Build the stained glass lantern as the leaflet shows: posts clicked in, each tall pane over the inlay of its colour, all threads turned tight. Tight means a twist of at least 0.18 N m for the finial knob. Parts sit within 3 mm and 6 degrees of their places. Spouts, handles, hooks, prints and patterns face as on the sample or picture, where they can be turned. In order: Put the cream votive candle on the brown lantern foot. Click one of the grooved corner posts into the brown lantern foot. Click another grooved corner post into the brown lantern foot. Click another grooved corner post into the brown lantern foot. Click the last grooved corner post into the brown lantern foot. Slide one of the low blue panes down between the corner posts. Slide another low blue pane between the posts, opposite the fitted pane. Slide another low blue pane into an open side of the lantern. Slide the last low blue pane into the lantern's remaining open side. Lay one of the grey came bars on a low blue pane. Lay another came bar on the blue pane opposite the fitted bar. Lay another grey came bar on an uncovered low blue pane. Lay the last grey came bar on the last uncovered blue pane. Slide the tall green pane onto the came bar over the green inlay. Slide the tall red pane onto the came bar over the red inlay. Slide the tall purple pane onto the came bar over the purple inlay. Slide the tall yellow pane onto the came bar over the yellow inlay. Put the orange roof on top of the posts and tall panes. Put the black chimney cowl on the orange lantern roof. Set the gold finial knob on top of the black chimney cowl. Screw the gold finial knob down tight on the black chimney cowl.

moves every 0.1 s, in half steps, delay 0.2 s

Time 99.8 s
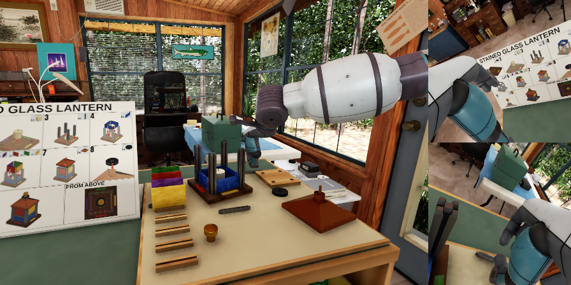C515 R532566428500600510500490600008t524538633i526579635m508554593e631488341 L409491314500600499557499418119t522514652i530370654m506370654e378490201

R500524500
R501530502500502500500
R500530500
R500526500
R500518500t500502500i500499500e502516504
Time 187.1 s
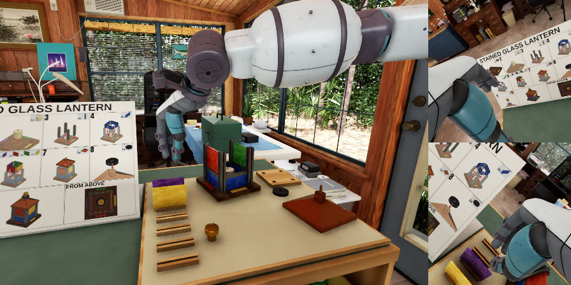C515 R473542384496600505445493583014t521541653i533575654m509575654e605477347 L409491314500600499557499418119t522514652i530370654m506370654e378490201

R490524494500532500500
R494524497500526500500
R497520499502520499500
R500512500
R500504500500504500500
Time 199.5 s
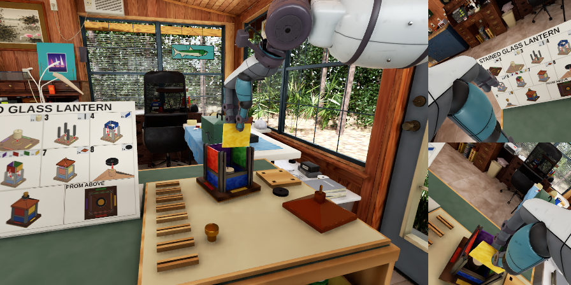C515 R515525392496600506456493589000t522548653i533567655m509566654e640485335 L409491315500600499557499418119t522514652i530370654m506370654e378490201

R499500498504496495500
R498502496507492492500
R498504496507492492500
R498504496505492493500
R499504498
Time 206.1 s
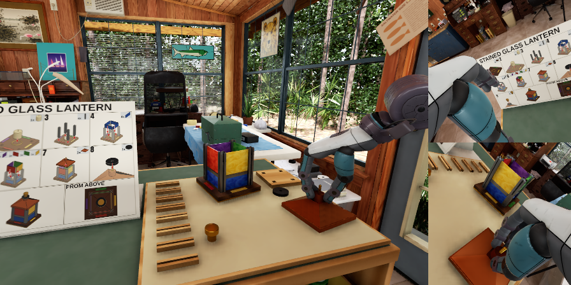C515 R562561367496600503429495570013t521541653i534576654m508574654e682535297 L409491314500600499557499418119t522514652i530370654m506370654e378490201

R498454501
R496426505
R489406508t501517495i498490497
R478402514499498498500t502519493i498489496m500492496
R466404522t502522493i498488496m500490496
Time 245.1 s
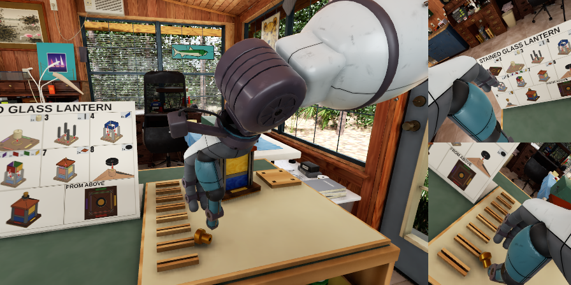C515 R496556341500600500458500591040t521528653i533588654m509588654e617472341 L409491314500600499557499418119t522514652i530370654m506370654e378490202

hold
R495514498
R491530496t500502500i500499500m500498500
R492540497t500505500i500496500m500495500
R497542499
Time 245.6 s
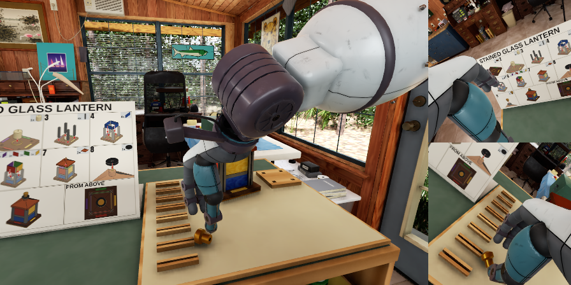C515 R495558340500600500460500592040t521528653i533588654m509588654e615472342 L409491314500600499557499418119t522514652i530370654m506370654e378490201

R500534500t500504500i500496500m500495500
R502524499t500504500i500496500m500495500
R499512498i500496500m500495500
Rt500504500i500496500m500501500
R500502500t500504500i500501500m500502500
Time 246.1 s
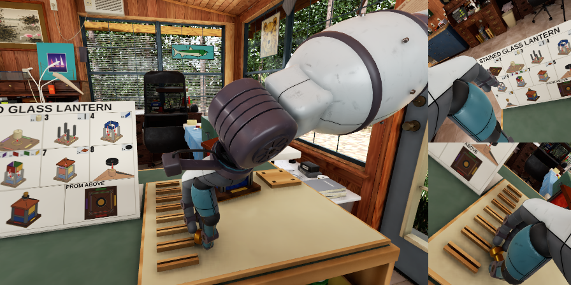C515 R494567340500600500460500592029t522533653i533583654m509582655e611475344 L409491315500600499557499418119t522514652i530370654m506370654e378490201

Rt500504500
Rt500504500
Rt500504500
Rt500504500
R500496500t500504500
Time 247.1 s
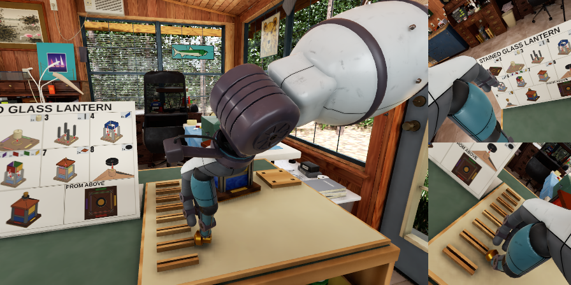C515 R494561341500600500456500590017t521545653i533583655m509582655e613474343 L409491314500600499557499418119t522514652i530370654m506370654e378490201

R510442540500462500500t500503500
R511448546498464501500t500503500
R511450551498464501500t500499500m500499500
R512454553500462500500t500504498i500497499m500497499
R514458553500462500500t499500500i500499500m500498500
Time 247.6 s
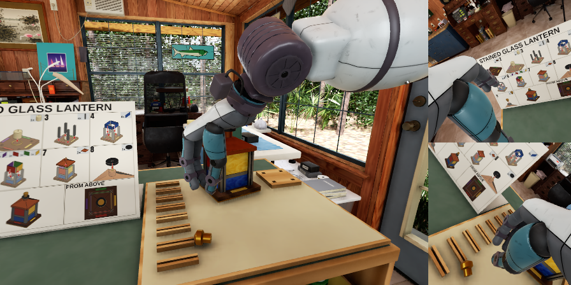C515 R497545350500600499430501571013t522549653i533583655m509582655e629476337 L409491314500600499557499418119t522514652i530370654m506370654e378490201

R514460556500464500500t500502500i500496500m500496500e526528498
R514462558500464500500m500496501
R515466560500462500500i500496500m500495500
R514464561500462500500i500496500m500495500
R514466561500464500500i500496500m500494499
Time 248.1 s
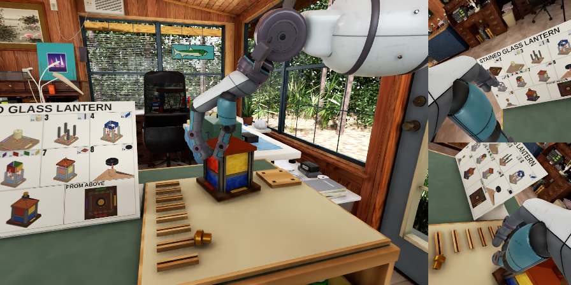C515 R500534364500600499411501545008t521551653i533579654m509578655e637482336 L409491314500600499557499418119t522514652i530370654m506370654e378490201

R514468561500464500500i500496500m500495500
R515466560500462500500i500496500m500495500
R515466560500462500500i500496500m500495500
R514468561500464500500i500495500m500495500
R514468561500464500500t500498500i500495500m500496500
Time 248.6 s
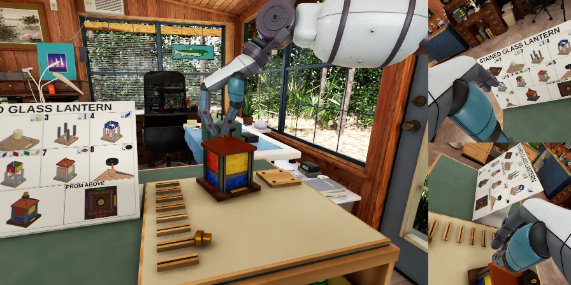C515 R505524382500600499400500508000t522551653i533573655m509570655e634484338 L409491314500600499557499418119t522514652i530370654m506370654e378490201

R513468559502464499500i500495500m500497500
R514470556502466499500i500495500
R512484548499472498500t500504499i500499499m500498499
R509500538499480498500t501510497i499497498m499496498
R505504522t501515495i499496497m499494496
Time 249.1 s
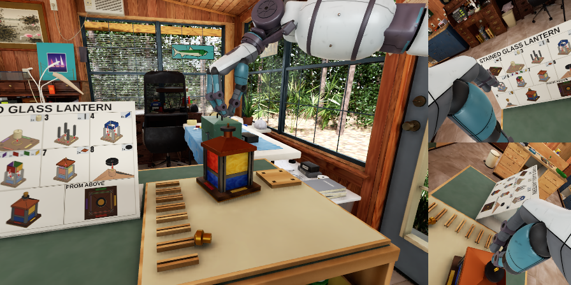C515 R508516396499600499403499478000t522549653i534567655m509565655e622483343 L409491314500600499557499418119t522514652i530370654m506370654e378490201

Rt501510497i499497499m499495498
R501500497502500499500t500501500i500501501m500499500
R499498498
R498502496
R494514480500508500500
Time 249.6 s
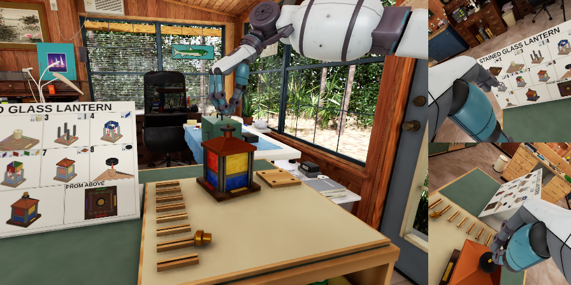C515 R510516401499600499405499469000t522553652i533567654m508564654e618484345 L409491314500600499557499418119t522514652i530370654m506370654e378490201

R491526462500518500500
R489534445500528500500e551514485
R486538435500534500500
R484542431500536500500
R484542431501536502500
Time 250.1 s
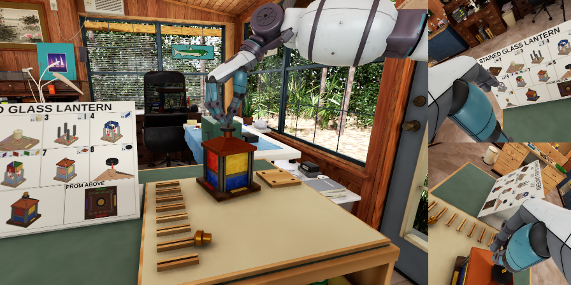C515 R507522392500600499401500484000t522552653i533567655m509564655e624485343 L409491314500600499557499418119t522514652i530370654m506370654e378490201

R484542431501538502500
R484544431501538502500
R484544431499538503500
R484542431498538501500
R484542431500536500500t500495500i500504500m501505500e505490493
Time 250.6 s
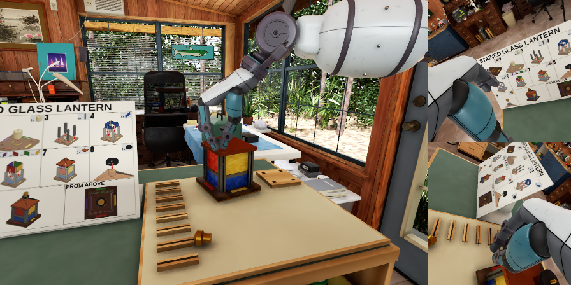C515 R503532375500600500401500516000t522552653i533567655m509564655e636485338 L409491314500600499557499418119t522514652i530370654m506370654e378490201

R482542431500536500500t500484501i501514501m501516501e495488498
R482542431500538500500t500477501i500520500m500522501e488484502
R483542432500538500500t500480500i500517500m500519500e479482507
R485542433500538500500e469480509
R486542439500534500500e461476511
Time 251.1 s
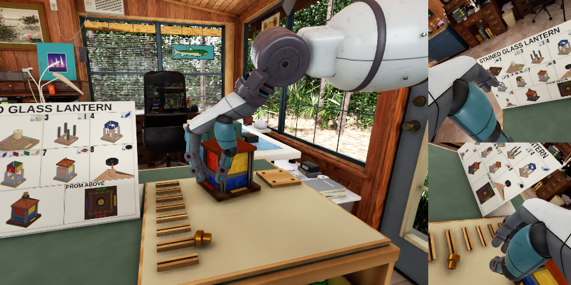C515 R498545355500600500415500552026t522535654i534582655m509581655e636482336 L409491314500600499557499418119t522514652i530370654m506370654e378490201

R489542454500526500500
R491538471500518500500
R497524486498510501500
hold
R500500500500500500500
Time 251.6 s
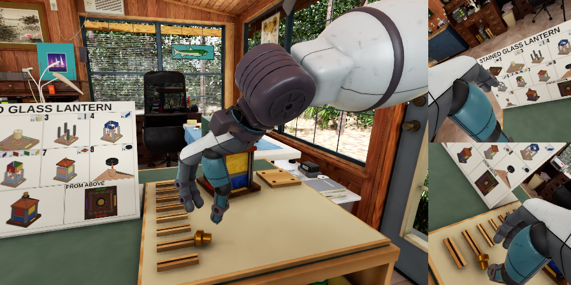C515 R495556342500600500430500572040t522528653i533588655m509588655e627477339 L409491314500600499557499418119t522514652i530370654m506370654e378490201

hold
R500498500500502500500
R499500498500508500500
R499500498500516500500
R500498496500524500500
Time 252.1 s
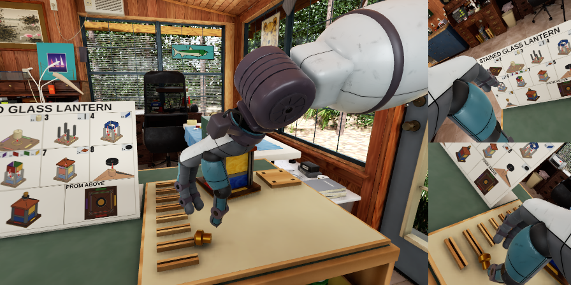C515 R495556342500600500432500573040t522528653i533588655m509588655e626477339 L409491314500600499557499418119t522514652i530370654m506370654e378490201

R499498494500532500500
R498498492502536499500
R497498495501536497500
R497500495499536498500e452478507
R497502495500534500500
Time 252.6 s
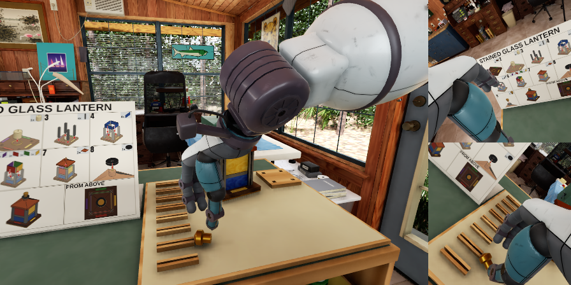C515 R495556341500600500454500589040t522528653i533588655m509588655e619472340 L409491314500600499557499418119t522514652i530370654m506370654e378490201

R498502496502524499500
R499502498502516499500
hold
hold
hold
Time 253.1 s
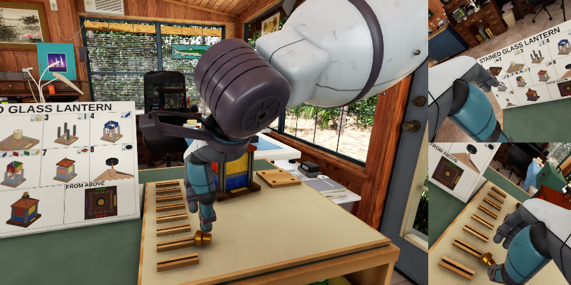C515 R495556340500600500476500597040t522528653i533588655m509588655e608467342 L409491314500600499557499418119t522514652i530370654m506370654e378490201

R496514500499502498500
R493530499t500501501i500498500m500498500
R494540501500500500500t500504501i500495500m500495500
R496542502t500505500i500495500m500495500
R500534500t500506500i500495500m500495500
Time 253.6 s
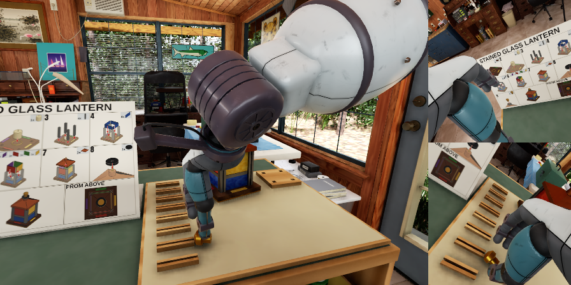C515 R494560340501600500477501597039t522528653i533587655m509587655e605467342 L409491314500600499557499418119t522514652i530370654m506370654e378490201

R502524499t500506500i500495500m500495500
R499512498i500495500m500495500e498512505
Rt499504500i500494500m500495500
Rt499505500i500494500m500501500
Rt500505500i500494500
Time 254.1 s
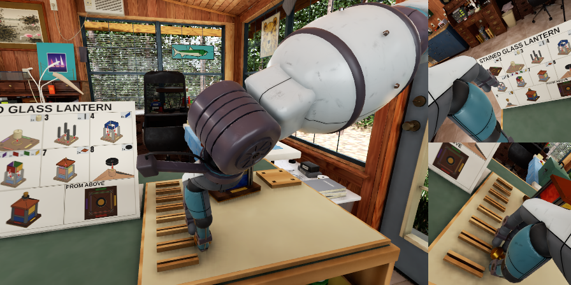C515 R494567340500600500477500597023t522536654i534579655m509580655e603471345 L409491314500600499557499418119t522514652i530370654m506370654e378490201

Rt500506500i500499500m500502500
Rt501504499i500497499m500496499
R500498500t501508497i499495498m500493498
R501482502t502513495i498491497m499491497
R501462502500498500500t501509497i499494498m499495499
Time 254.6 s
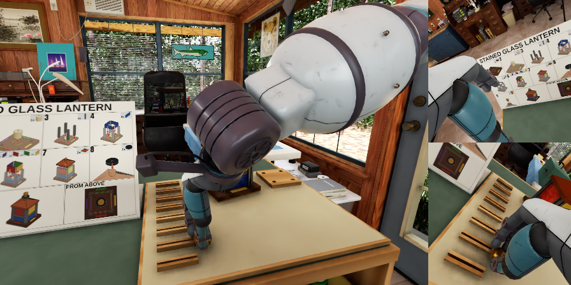C515 R493567340500600500477500597018t521540654i534576655m509580655e603471345 L409491314500600499557499418119t522514652i530370654m506370654e378490201

R501446506500488500500
R503438510500476500500t500501500m500499500
R506440520500470500500t500502500i500499500
R508446528500466500500t499494503i501502502m501500502e570516486
R510452536498464501500t499497503i501500502m501498502
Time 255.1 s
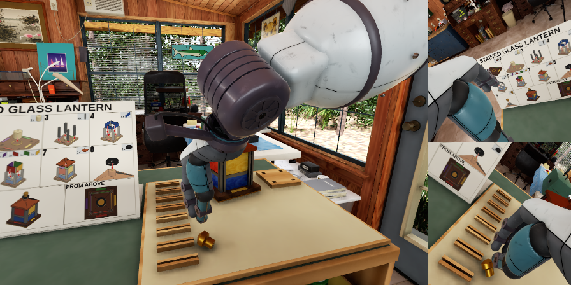C515 R494555341500600500465500594002t523549651i533569653m508573653e610468341 L409491314500600499557499418119t522514652i530370654m506370654e378490201

R510456540498464501500t499498502i501499501
R511460542498466501500t500504501i500495500m500495500
R508474528500478500500t500505500i500494500m500494500
R503490510t500505500m500494500
Rt500504499i499498499m500498499
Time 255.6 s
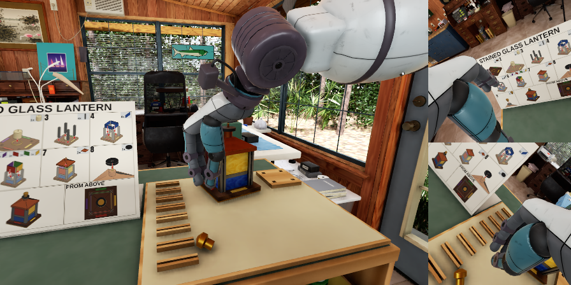C515 R496543351500600499438501578001t522548654i534568655m509570655e627473337 L409491314500600499557499418119t521514652i530370654m506370654e378490201

Rt500508497i499496498m499496498
R500500500t501510497i499495498m499496498
Rt501512496i499494498m499494498
R501502497500502500500t500504499i499498499m500498499
R499508489500510500500t500502500i499499500m500499500
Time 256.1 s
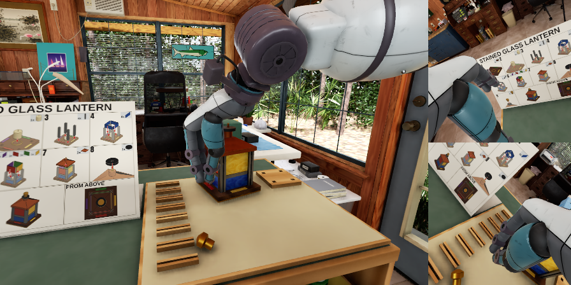C515 R496542352500600500436501577000t521553653i534564654m509565654e628473337 L409491314500600499557499418119t522514652i530370654m506370654e378490201

R498514483500518500500
R497518477500526500500
R497522472500532500500t500502499m500499499
R498524470500534500500t500501499
R498524470500536500500t500500499i500500499m500501500
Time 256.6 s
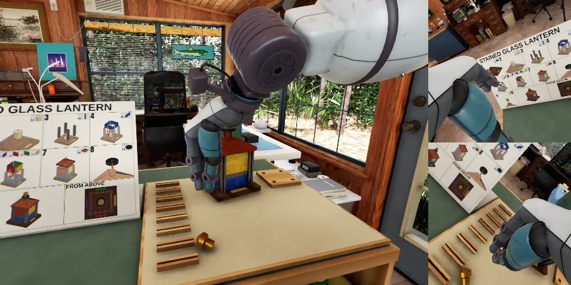C515 R496545347500600499449501586000t521552653i534565655m509565655e624471337 L409491314500600499557499418119t522514652i530370654m506370654e378490201

R497526472502536499500t500491501i501509501m500509501e438478510
R496526475502534499500t500481501i501518501m500519501
R497526477499532498500t500478500i500520500m500521500
R500524482499528498500i499516499
R499520489500520500500
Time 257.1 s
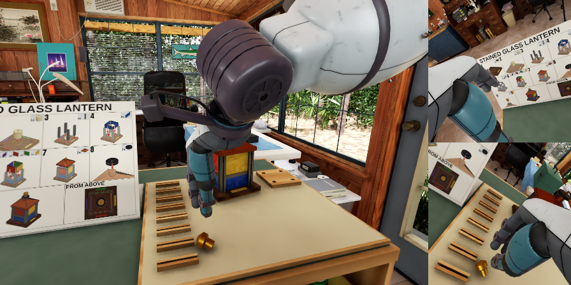C515 R495552340499600500480500598016t521540654i534576656m509578655e610465340 L409491314500600499557499418119t522514652i530370654m506370654e378490201

R499516494500512500500i500504500
Rt500498500
R500502500
hold
hold
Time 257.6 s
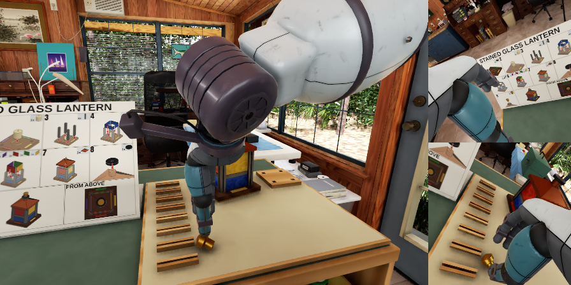C515 R495556338500600500494500600040t521528653i534588655m509588655e602463341 L409491314500600499557499418119t522514652i530370654m506370654e378490201

R497514499
R495530498t500502500i500498500m500498500
R496542500t500505500i500495500m500495500
R498542501500502500500i500495500m500495500
R500534500t500504500i500494500m500495500e486518512
R500522500t500504500i500494500m500495500e491516509
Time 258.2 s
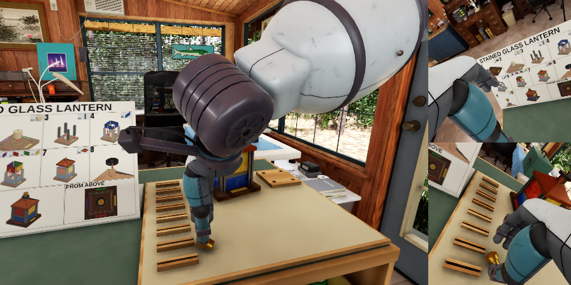C515 R494562338500600499493500600037t521529653i534586655m509586655e599464342 L409491314500600499557499418119t522514652i530370654m506370654e378490201

R502512499i500494500m500495500
Rt500504500i500494500m500495500
Rt500504500i500494500m500499500
Rt500504500i500499500m500501500
Rt500504500
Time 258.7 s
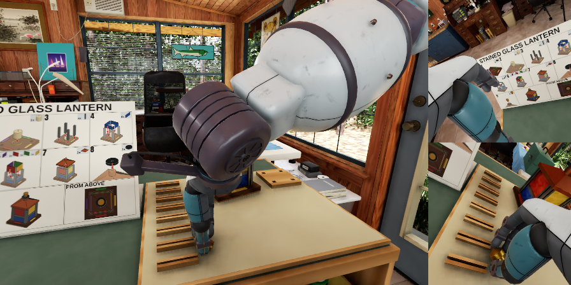C515 R495567338500600499494501600023t521535653i534578655m509579655e597467344 L409491314500600499557499418119t522514652i530370654m506370654e378490201

Rt500502499i499496498m500498499
R498498501t501506498i499493498m500495498
R498480501500498500500t501504499m500495499
R501460502500494500500t501506498
R504446507500484500500t500505499m500497500
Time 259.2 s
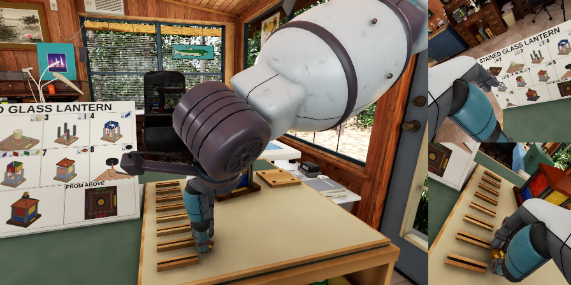C515 R495567338500600499494501600019t521538653i534576655m509578654e597467344 L409491314500600499557499418119t522514652i530370654m506370654e378490201

R505444513500472500500t500505499i500498500m500497499
R505446522500466500500t499495502i501503501m500501501
R507452530500464500500t499498502i501500501m500498501e577518487
R507456535500464500500t500500501i501498501m500498501e576528490
R508462532498468501500t500504500m500496500
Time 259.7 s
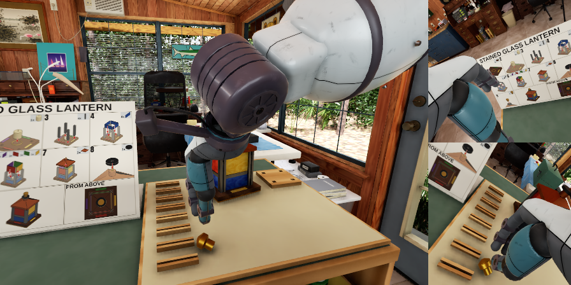C515 R495555340500600500479500598006t522545651i533570653m509573653e609464340 L409491314500600499557499418119t522514652i530370654m506370654e378490201

R506478520499482503500t500505500i500495500m500495500
R501494506501494502500t500504500i499495500
Rt500504500m500495500
Rt500504500
Rt500504500i500499500
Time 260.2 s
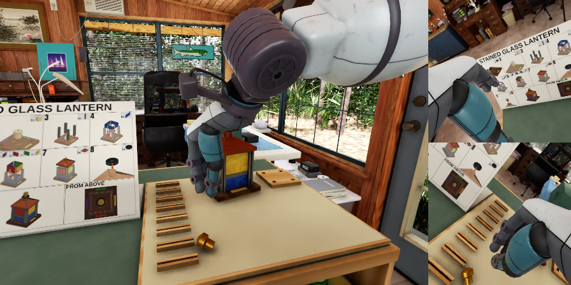C515 R497546347500600500455500589001t521546653i534566655m509568654e622469338 L409491314500600499557499418119t522514652i530370654m506370654e378490201

Rt500501500i500499500
R501502497500502500500t500506498i499496499m500497499
R498506492500508500500t501511496i499494497m499494497
R497512486500514500500t501513495i499493497m499493497
R496518479500522500500t501506498i499497499m500497499
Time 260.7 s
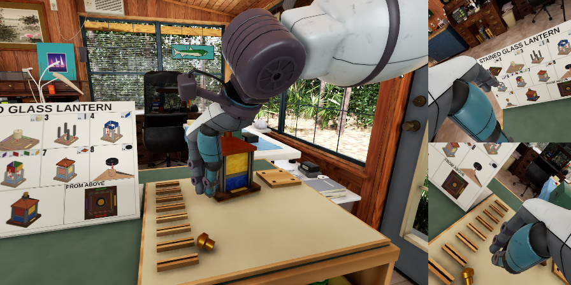C515 R497546347500600500455500590000t522550653i533564655m509565654e622469338 L409491314500600499557499418119t522514652i530370654m506370654e378490201

R496520475500528500500t500501500i499500500m501500500
R498522474500530500500i499499500
R496524475500530500500t500499500i500501500m500502500
R496524479499526498500t500492501i501509501m500510501
R497520486499522498500t500482501i501515501m500518501
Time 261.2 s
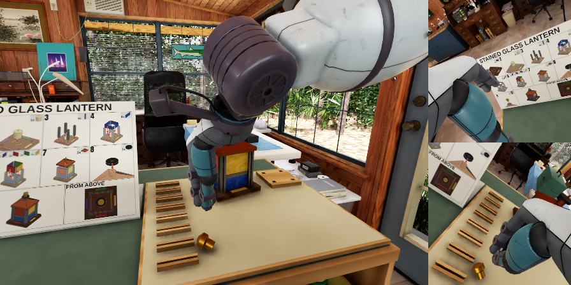C515 R496550342499600500473500596000t521551653i533564655m509563654e612465339 L409491314500600499557499418119t522514652i530370654m506370654e378490201

R500516491500516500500t500479501i500523500m500522501
R500512496500510500500t500484500m500516500
Re491504505
hold
hold
